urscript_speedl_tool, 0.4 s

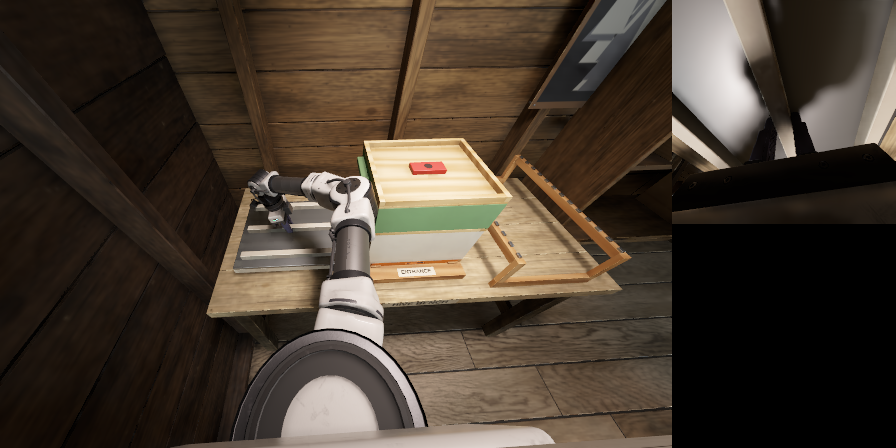R -179 664 559, 25 97 1, -5 1 100, 22. Base. Camera 730, 0 76 65, 100 0 0

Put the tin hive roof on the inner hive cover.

speedl(in_tool([-0.058, 0.000, -0.230, 0.00, 0.00, 0.00]), a=5)
rq_move(255)
set_base([0.000, 0.000, 0.000])
